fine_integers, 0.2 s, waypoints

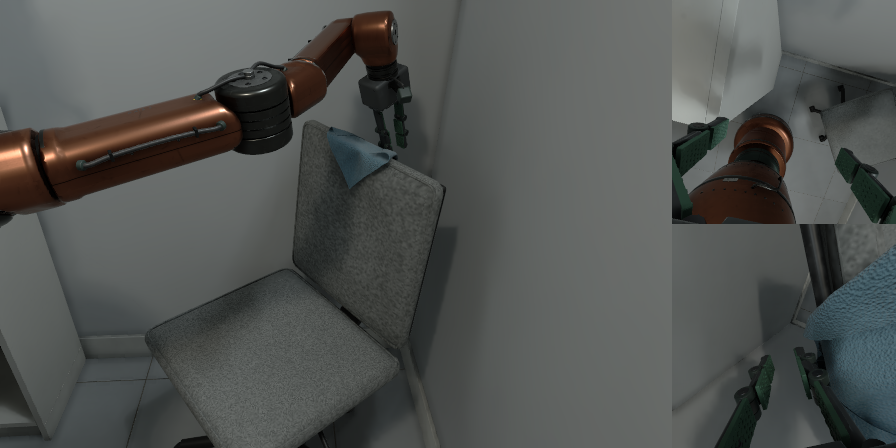R 597 -881 881, 20 -28 -94, -54 77 -34, 32. L 508 -45 1082, 0 0 -100, 0 -100 0, 138. Camera -421 -634 1327, 83 -10 -54, -9 -99 5
59659,-88099,88146,-9053,28533,-5005,3210,50847,-4482,108164,-31405,-14,-15,13800

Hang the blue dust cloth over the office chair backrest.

60113,-88567,94596,-9054,28517,-5038,3210,50845,-4462,108181,-31410,-14,-20,13800
